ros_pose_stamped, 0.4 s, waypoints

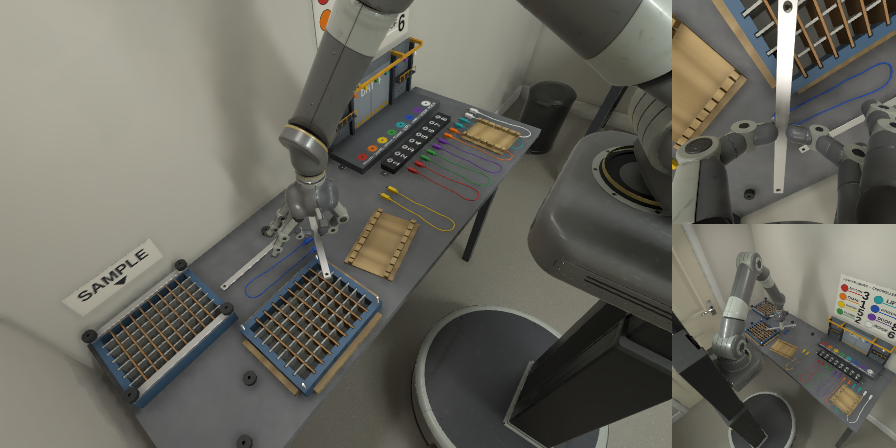R 567 208 889, 5 6 -100, 62 78 7, 8, tips 0 -19 159, 30 100 174, 0 12 161, -30 105 172. Base. Camera 165 565 1556, 43 -47 -77, -79 -61 -7
pose: {position: {x: 0.5665, y: 0.2076, z: 0.8892}, orientation: {x: 0.332, y: 0.943, z: 0.034, w: 0.012}}
gripper: {position: 0.0078}
thumb: {thumb_x: 0.0000, thumb_y: -0.0189, thumb_z: 0.1588}
index: {index_x: 0.0303, index_y: 0.1001, index_z: 0.1740}
middle: {middle_x: 0.0000, middle_y: 0.0121, middle_z: 0.1611}
ring: {ring_x: -0.0303, ring_y: 0.1054, ring_z: 0.1720}
base: {forward: 0.0000, left: 0.0000, turn_left: 0.000}

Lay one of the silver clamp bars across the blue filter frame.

pose: {position: {x: 0.5068, y: 0.2549, z: 0.8899}, orientation: {x: 0.464, y: 0.886, z: 0.024, w: 0.011}}
gripper: {position: 0.0000}
thumb: {thumb_x: 0.0000, thumb_y: -0.0029, thumb_z: 0.1488}
index: {index_x: 0.0303, index_y: 0.0958, index_z: 0.1755}
middle: {middle_x: 0.0000, middle_y: -0.0119, middle_z: 0.1451}
ring: {ring_x: -0.0303, ring_y: 0.1083, ring_z: 0.1694}
